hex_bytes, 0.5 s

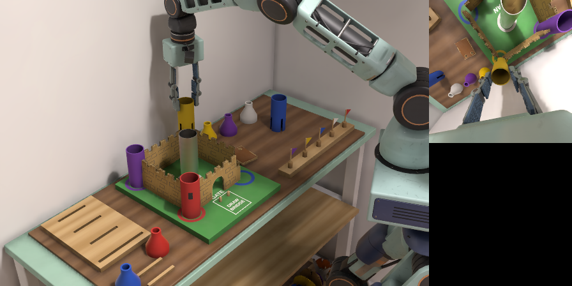R -96 791 1470, -1 100 0, -88 0 -48, 46. Base. Camera 986, -1 54 84, 100 2 0

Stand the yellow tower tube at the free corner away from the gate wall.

8428048338177F3800B0D800800800
